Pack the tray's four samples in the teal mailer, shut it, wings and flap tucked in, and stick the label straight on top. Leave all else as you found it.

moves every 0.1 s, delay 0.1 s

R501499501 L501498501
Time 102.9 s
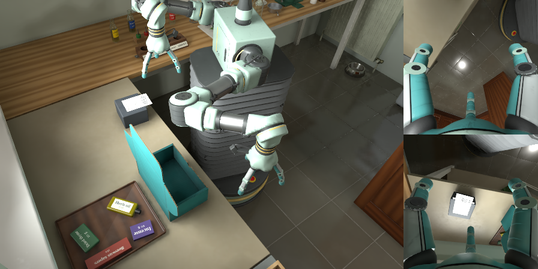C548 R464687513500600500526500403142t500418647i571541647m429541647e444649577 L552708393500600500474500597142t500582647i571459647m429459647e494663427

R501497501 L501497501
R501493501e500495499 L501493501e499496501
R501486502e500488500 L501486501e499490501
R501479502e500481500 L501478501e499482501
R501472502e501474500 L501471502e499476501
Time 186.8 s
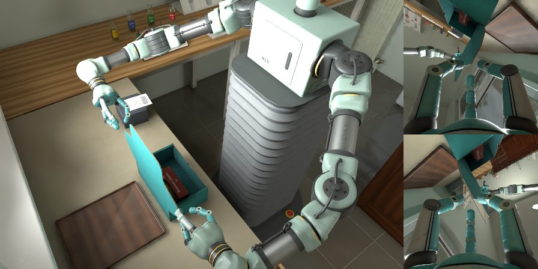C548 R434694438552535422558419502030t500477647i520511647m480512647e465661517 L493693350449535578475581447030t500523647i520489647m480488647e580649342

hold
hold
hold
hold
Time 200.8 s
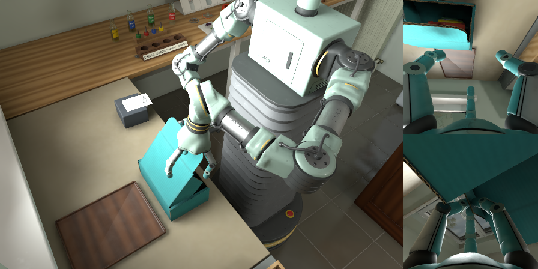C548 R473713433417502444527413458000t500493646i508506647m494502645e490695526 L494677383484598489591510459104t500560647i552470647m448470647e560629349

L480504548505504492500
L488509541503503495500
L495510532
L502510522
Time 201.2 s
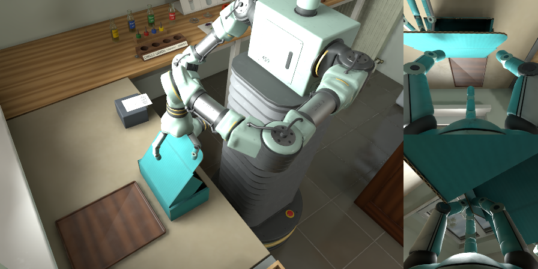C548 R473713433417502444526413458000t500493646i508506647m495502645e490695526 L486678399495600496589503455104t500560647i552470647m448470647e546627360

L508509515501500500500
L512509511
L514510509
L514512508
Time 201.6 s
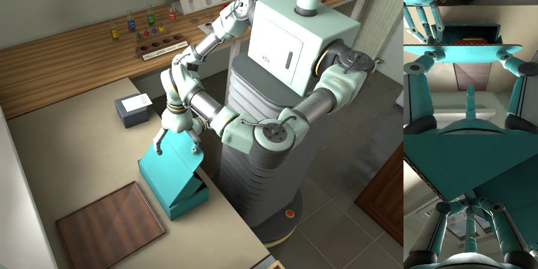C548 R473713433417502444526413458000t500493646i508506647m495502645e490695526 L487681405496600497589502455104t500560647i552470647m448470647e544629362

L513514508t500501500
L512516508i502501500
L511518507
L509520505i503501500e501520501
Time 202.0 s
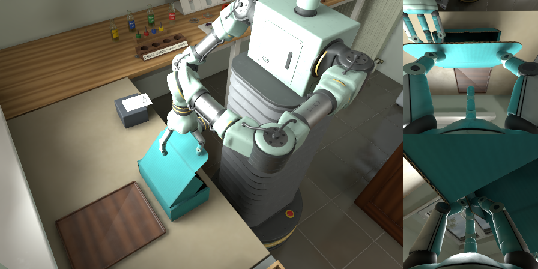C548 R473714433417503444526414457000t500492646i508505647m495501645e490695526 L491685407496600497589503455104t500560647i550469647m448470647e545631362

L506522503501500498500e501523502
L503525500505500492500i504501500
L500525499507500488500
L499523498i504501500
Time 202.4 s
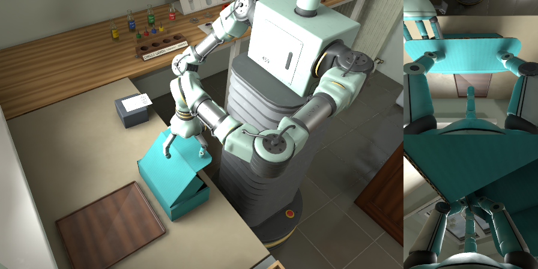C548 R473714433417503444526414457000t500492646i508504647m495501645e490695526 L493691409497600499589502455105t500561647i551469646m448470647e545637362

L498520498
L498518497
L497516497500500499500i501501501
L496515496500500498500t500499500i500501501
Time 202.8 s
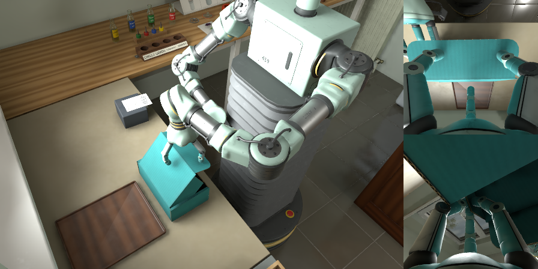C548 R473714433417503444526414457000t500492646i508504647m495501645e490695526 L492697408507600505589496455107t500561647i555470646m448470647e545641363

L495514495501500497500i498501500
L494513495502500496500i499499500
L494511495503500496500t500495501i493501501m505502500
L494509495t500491501i489504501m510505500
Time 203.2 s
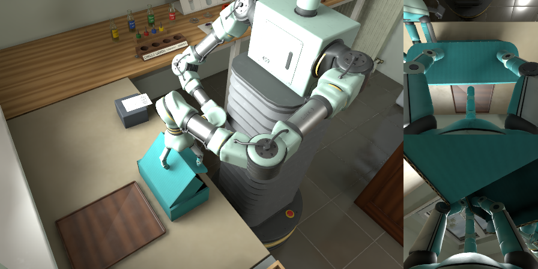C548 R473714433417502444526414457000t500492646i508504647m495501645e490695526 L491702407510599506589494455107t500561646i555471646m448470647e544644365

L495508496502500498500t500489501i486506501m512507500
L496506496502500498500t500493500i491504500m506504500
L497506497t500494500i495501500
L499505498t500497500i499499500m501501501
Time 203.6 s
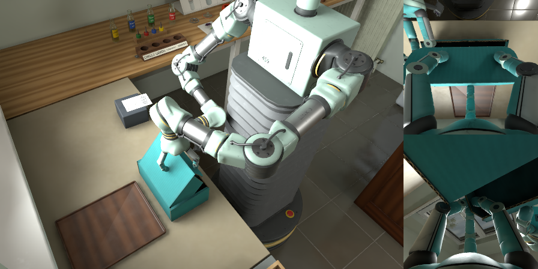C548 R473714433417502444526414457000t500492646i508504647m495501645e490695526 L489704406513599508589492455092t500556647i547474647m454473646e542645367

Lt500498500i501498500m499499501
Lt500499500i501497500m498499501
Li502497500
Lt500499500m498499500
